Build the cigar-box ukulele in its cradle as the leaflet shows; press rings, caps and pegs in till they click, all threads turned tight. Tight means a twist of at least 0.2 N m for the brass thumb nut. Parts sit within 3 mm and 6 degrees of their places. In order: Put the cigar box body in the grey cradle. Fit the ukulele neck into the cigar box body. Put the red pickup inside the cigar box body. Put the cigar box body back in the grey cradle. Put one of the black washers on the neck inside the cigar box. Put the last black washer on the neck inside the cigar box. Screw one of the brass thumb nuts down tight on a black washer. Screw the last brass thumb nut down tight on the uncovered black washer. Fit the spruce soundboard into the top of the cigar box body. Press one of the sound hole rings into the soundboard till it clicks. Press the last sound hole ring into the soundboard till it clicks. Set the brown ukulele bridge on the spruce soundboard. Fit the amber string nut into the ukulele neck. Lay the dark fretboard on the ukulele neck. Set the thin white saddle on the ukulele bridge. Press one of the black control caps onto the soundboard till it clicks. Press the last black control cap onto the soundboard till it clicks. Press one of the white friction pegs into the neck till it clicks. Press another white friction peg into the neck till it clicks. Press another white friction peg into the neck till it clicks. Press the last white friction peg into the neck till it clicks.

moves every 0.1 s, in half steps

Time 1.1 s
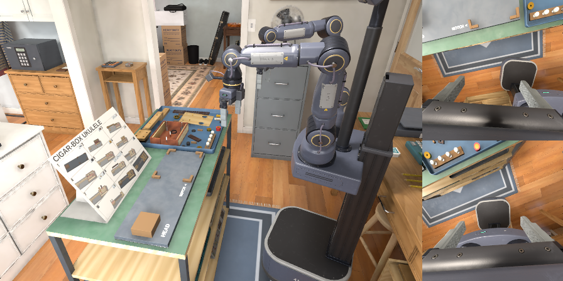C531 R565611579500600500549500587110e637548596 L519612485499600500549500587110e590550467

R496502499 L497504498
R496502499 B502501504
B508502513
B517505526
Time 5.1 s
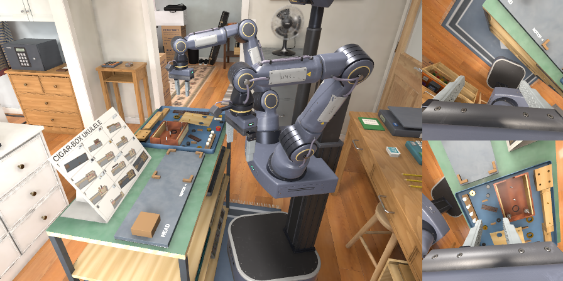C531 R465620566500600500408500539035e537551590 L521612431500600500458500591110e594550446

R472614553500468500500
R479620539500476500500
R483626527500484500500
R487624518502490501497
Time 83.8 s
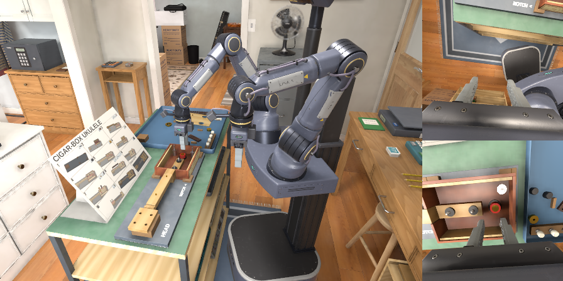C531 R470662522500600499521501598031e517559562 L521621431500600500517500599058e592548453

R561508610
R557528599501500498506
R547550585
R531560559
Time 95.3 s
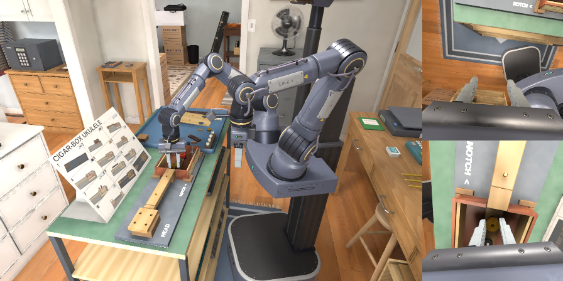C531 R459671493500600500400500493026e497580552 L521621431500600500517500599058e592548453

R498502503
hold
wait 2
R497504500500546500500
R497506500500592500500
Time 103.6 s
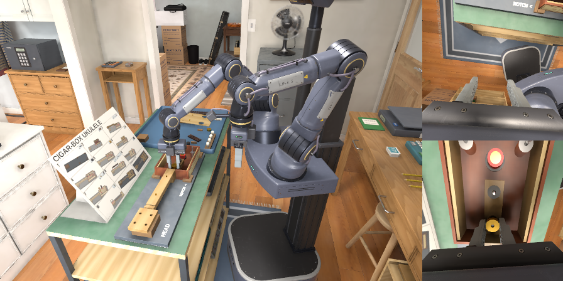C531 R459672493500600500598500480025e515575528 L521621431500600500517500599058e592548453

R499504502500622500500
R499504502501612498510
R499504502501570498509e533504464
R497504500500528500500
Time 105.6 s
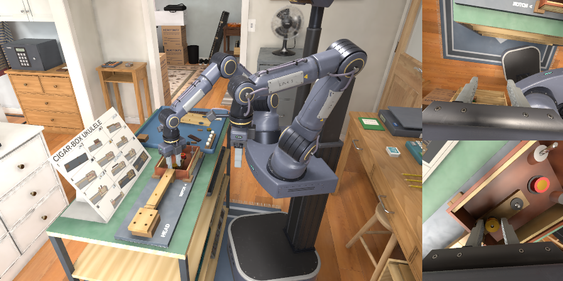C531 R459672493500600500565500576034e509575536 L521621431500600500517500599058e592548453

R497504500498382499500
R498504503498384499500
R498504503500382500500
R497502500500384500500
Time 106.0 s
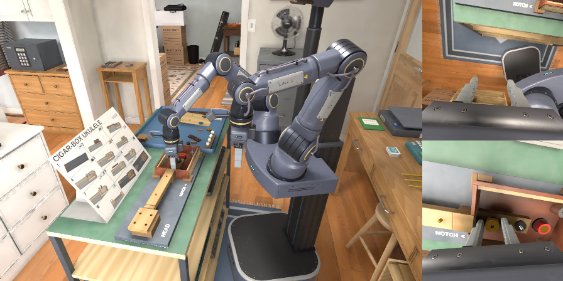C531 R459672493500600500486500599034e505576542 L521621431500600500517500599058e592548453

R497502500500380500500
R497502500500382500500
R499504502500382500500
R499504502498380499500
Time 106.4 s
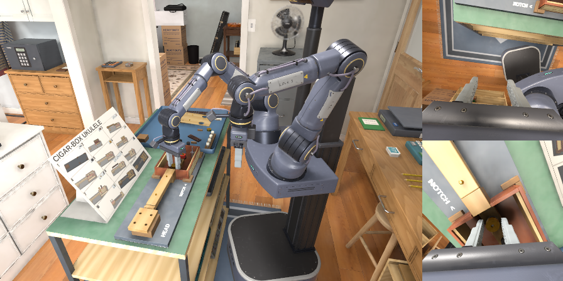C531 R459672493500600500415500553034e500578548 L521621431500600500517500599058e592548453

R498504503498382499500
R496504502500382500500
R497504500500380500500
R497504500500382500500
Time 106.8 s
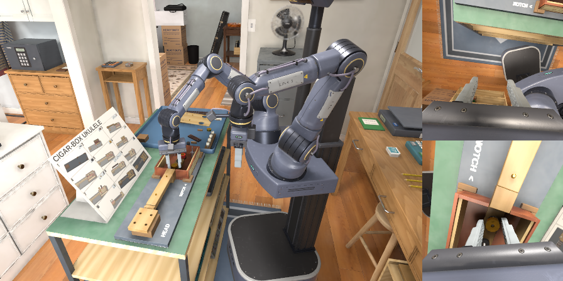C531 R459672493500600500405500470034e496581553 L521621431500600500517500599058e592548453

R497504500500384500500
R499504502500384500500
R497502500498382499500
R496502502498390499485
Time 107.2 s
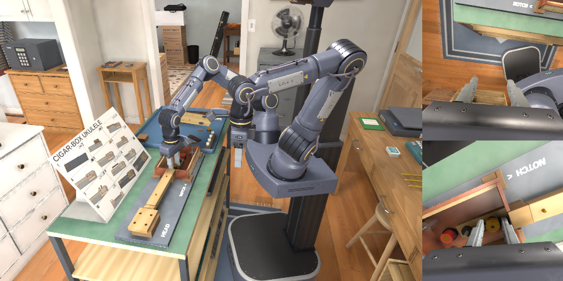C531 R459672493501600500468500405034e492586558 L521621431500600500517500599058e592548453

R496502502499430502500
R499504502499472502500
hold
hold
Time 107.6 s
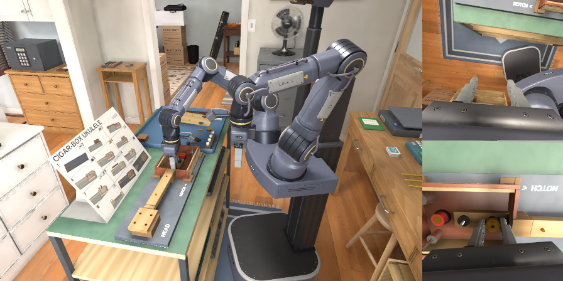C531 R459672493500600499489499401026e492586559 L521621431500600500517500599058e592548453

R496504502501500498500
hold
hold
R497504500500500500492
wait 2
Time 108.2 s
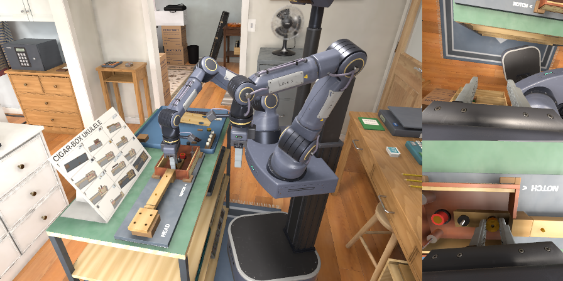C531 R459672493500600500490500401024e492586559 L521621431500600500517500599058e592548453

R497504500500548500500
R499504502500596500500
R499504502500616500500
R499504502500616500500
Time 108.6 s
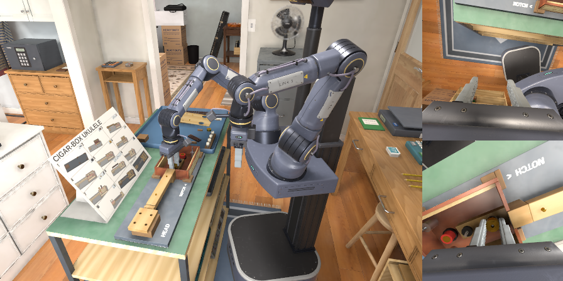C531 R459672493500600500440500420024e494583556 L521621431500600500517500599058e592548453

R497504500500618500500
R497504500500618500500
R497504500500620500500
R497504500500618500500
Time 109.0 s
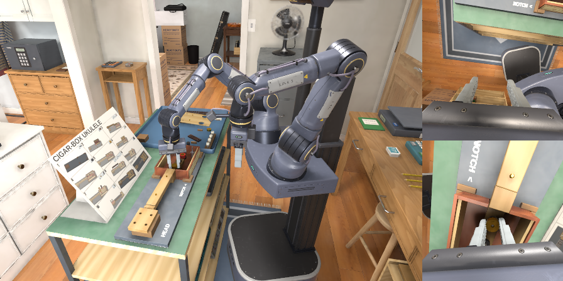C531 R459672493500600500400500494024e498580551 L521621431500600500517500599058e592548453

R497504500500616500500
R499504502500620500500
R499504502500620500500
R496504502500616500500
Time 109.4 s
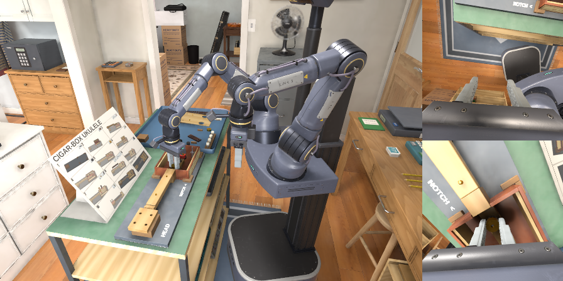C531 R459672493500600500429500571024e502577546 L521621431500600500517500599058e592548453

R496504502498618499500
R496504502498620499500
R496504502501618498500
R499504502501618498500
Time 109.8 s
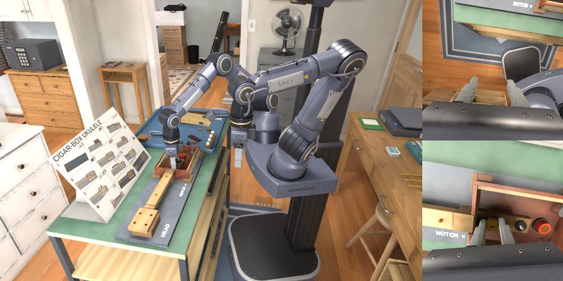C531 R459672493500600500507500600024e506575540 L521621431500600500517500599058e592548453

R499504502500618500500
R499504502500618500500
R498504503500618500500
R496504502500618500500
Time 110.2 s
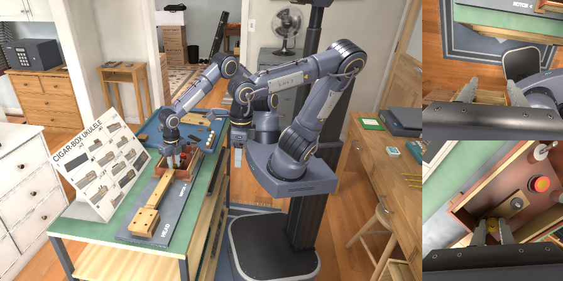C531 R459672493500600499580500560024e511574533 L521621431500600500517500599058e592548453

R496504502501618498500
R496504502501618498500e534498463
R499504502501618498500
R499504502500620500500
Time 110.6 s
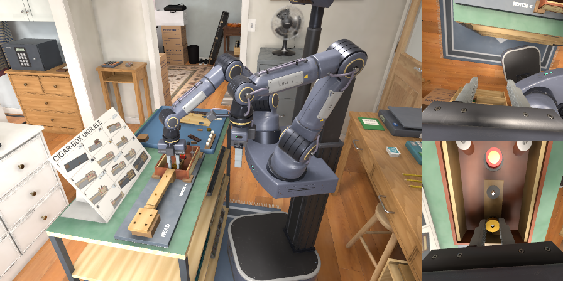C531 R459672493500600499598500478024e515575527 L521621431500600500517500599058e592548453

R499504502501618498500
R499504502501610498510
R497504500500572500500e534504463
hold
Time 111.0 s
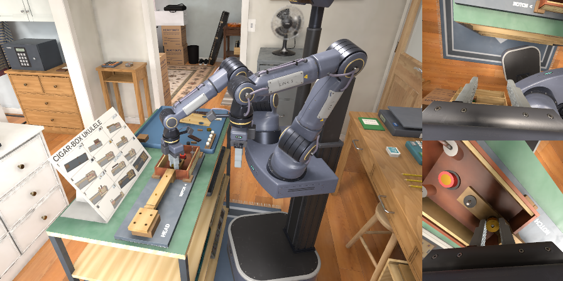C531 R459672493500600499558500419024e519577521 L521621431500600500517500599058e592548453

R496504502500504500500
R498504503500492500500
R499504502500452500500
R499504502500408500500
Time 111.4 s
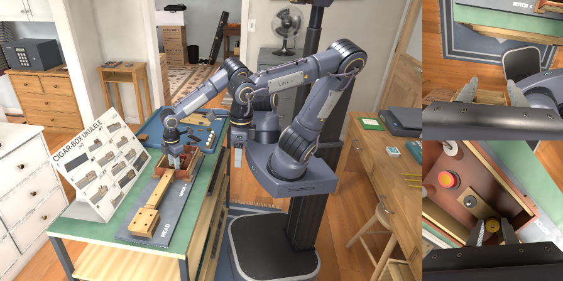C531 R459672493500600500567500426034e519577521 L521621431500600500517500599058e592548453

R496502502500386500500
R496502502500384500500
R497502500500382500500
R497504500500382500500
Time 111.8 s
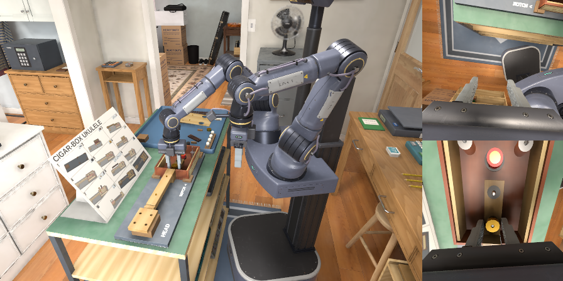C531 R459672493500600500600500501034e515575528 L521621431500600500517500599058e592548453

R497504500500384500500
R496504502498380499500
R498504503498380499500
R498502503500384500500
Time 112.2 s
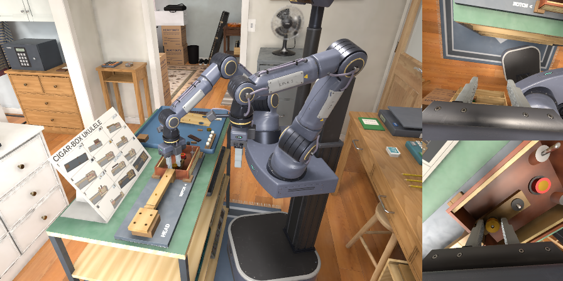C531 R459672493500600500564500577034e510575535 L521621431500600500517500599058e592548453

R497502500500384500500
R497504500500382500500
R497504500500382500500
R499504502500380500500
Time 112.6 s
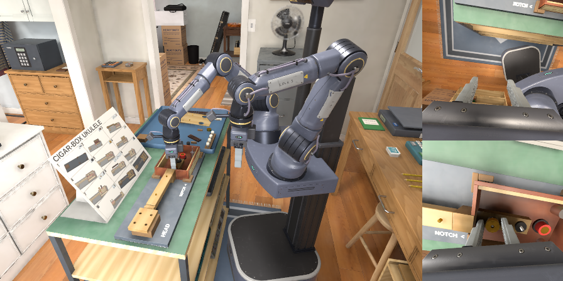C531 R459672493500600500474500597034e504576543 L521621431500600500517500599058e592548453

R499502502500384500500
R498502503500382500500
R497502500500380500500
R497504500498382499500
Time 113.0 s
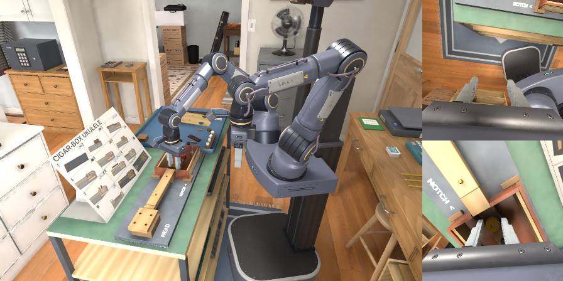C531 R459672493500600500415500553034e501577547 L521621431500600500517500599058e592548453

R497504500498382499500
R498504503500382500500
R497504500500382500500
R497504500500380500500
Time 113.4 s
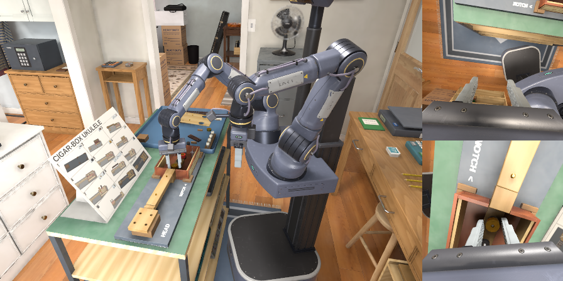C531 R459672493500600500404500471034e497581552 L521621431500600500517500599058e592548453

R496504502500380500500
R499504502500384500500
R499504502500384500500
R497502500499390502485
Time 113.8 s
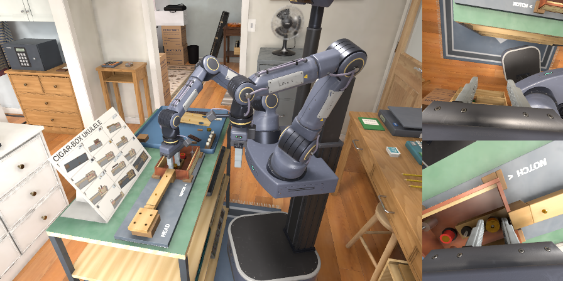C531 R459672493500600500460500408034e493584557 L521621431500600500517500599058e592548453

R497502500498430499500
R498504503498470499500
hold
hold
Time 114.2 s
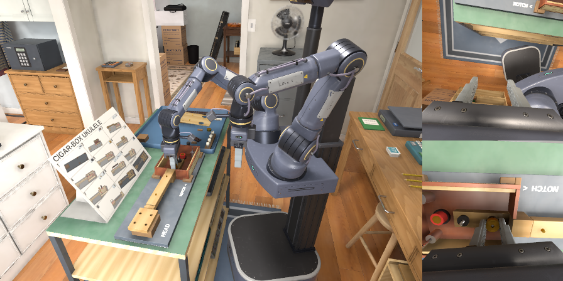C531 R459672493500600499490499400025e492586559 L521621431500600500517500599058e592548453

hold
R497504500500502500492
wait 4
R499504502500548500500
R499504502500594500500
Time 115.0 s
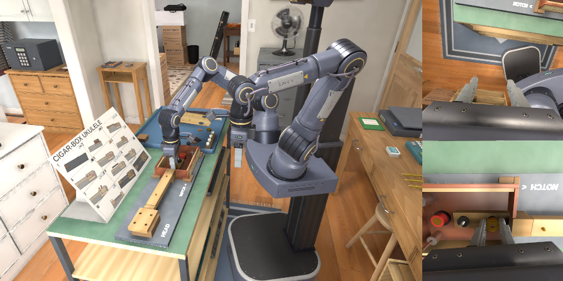C531 R459672493500600499468499405024e493584557 L521621431500600500517500599058e592548453

R499504502501618498500
R499504502501618498500
R497504500501620498500
R497504500501620498500
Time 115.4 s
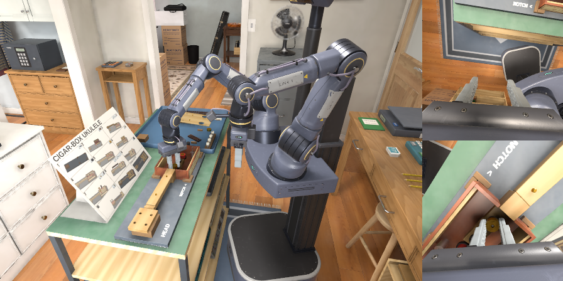C531 R459672493500600499412500452024e496581553 L521621431500600500517500599058e592548453

R497504500501620498500
R497504500501618498500
R497504500501620498500
R497504500500618500500
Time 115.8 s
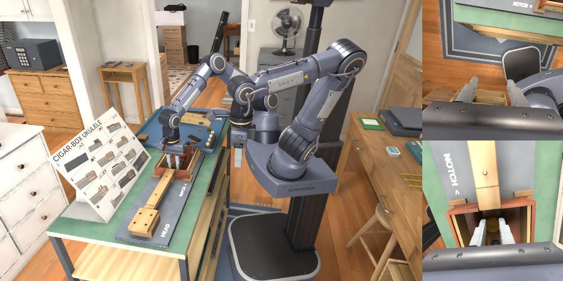C531 R459672493500600500407500536024e500578548 L521621431500600500517500599058e592548453

R497504500500616500500
R496504502500618500500
R496504502500620500500
R496504502500618500500
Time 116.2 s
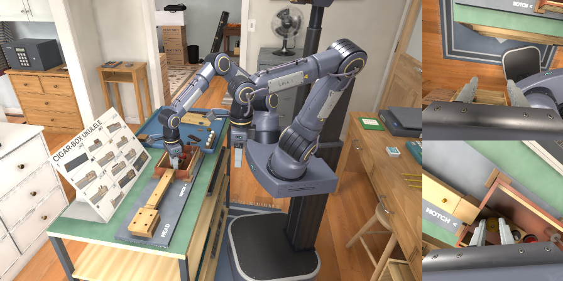C531 R459672493500600500466500594024e504576542 L521621431500600500517500599058e592548453

R498504503501618498500
R499504502501620498500
R499504502500616500500
R499504502500616500500
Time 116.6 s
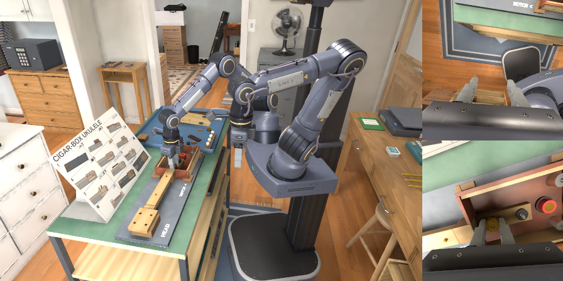C531 R459672493500600500549500587024e509575536 L521621431500600500517500599058e592548453

R498504503500616500500
R498504503501620498500
R498504503501620498500
R497504500501618498500
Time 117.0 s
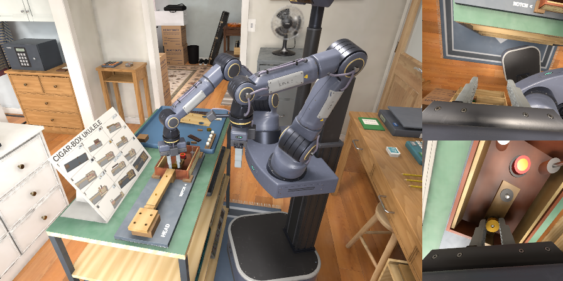C531 R459672493500600500598500520024e514575529 L521621431500600500517500599058e592548453

R497504500501618498500
R497504500500620500500
R498504503500618500500
R498504503500608500510
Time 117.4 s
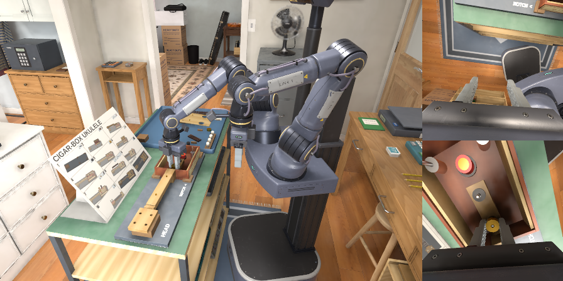C531 R459673493500600499579500439024e518577522 L521621431500600500517500599058e592548453

R499504502501570498500
R497504500501528498500
hold
R496504502500492500500
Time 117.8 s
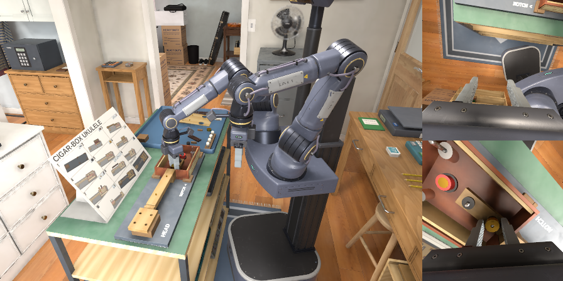C531 R459673493501600500556500417034e520578519 L521621431500600500517500599058e592548453

R498504503500452500500
R499504502499408502500
R497502500499384502500
R496502502500380500500
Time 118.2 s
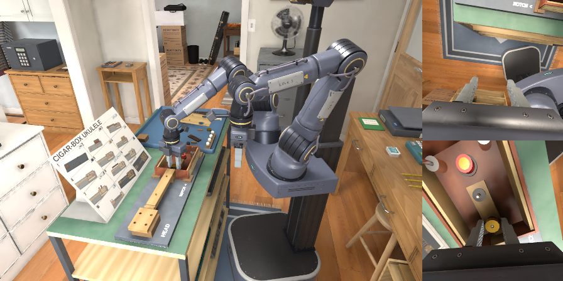C531 R459673493500600500591500458034e517576524 L521621431500600500517500599058e592548453

R496504502500382500500
R497504500498384499500
R499502502498382499500
R498502503500380500500
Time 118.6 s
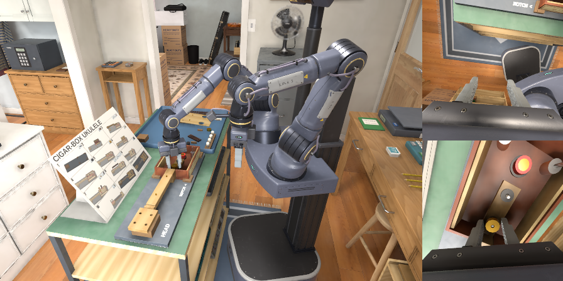C531 R459673493500600499586500552034e511575533 L521621431500600500517500599058e592548453

R499504502500382500500
R497504500500384500500
R497502500500384500500
R497502500500382500500
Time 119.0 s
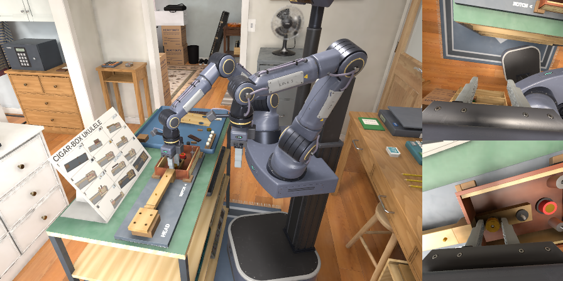C531 R459673493500600500528500596034e508575537 L521621431500600500517500599058e592548453

R496504502500384500500
R496504502500384500500
R499504502498382499500
R499502502498384499500
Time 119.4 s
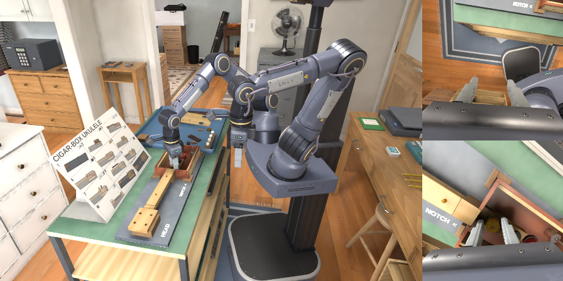C531 R459673493500600500446500584034e503576544 L521621431500600500517500599058e592548453

R498502503500380500500
R497504500500380500500
R497504500500382500500
R497504500500384500500
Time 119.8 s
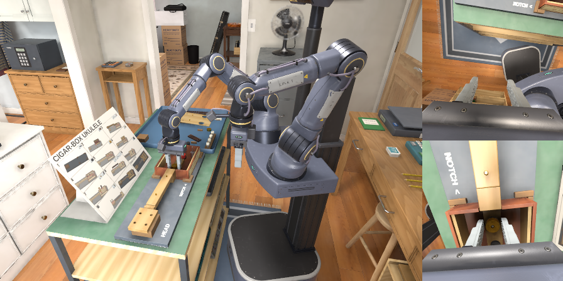C531 R459673493500600500401500514034e499579549 L521621431500600500517500599058e592548453

R496504502500384500500
R499504502500382500500
R499502502500380500500
R497504500500380500500
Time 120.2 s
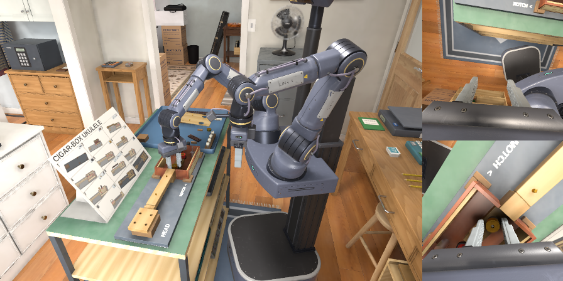C531 R459673493500600500425500434034e495582554 L521621431500600500517500599058e592548453

R496504502498384499500
R497504500498390499485
R499502502500430500500
R499504502500474500500
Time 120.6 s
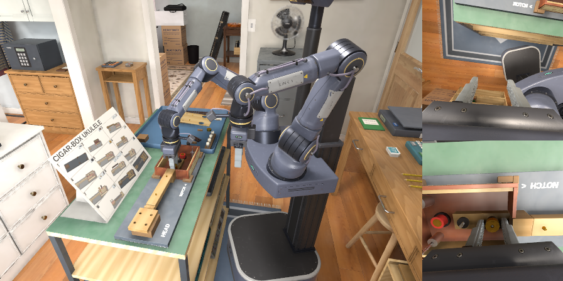C531 R459673493500600500487500401027e492586558 L521621431500600500517500599058e592548453

hold
hold
hold
R497504500500546500490
R497504500500590500490
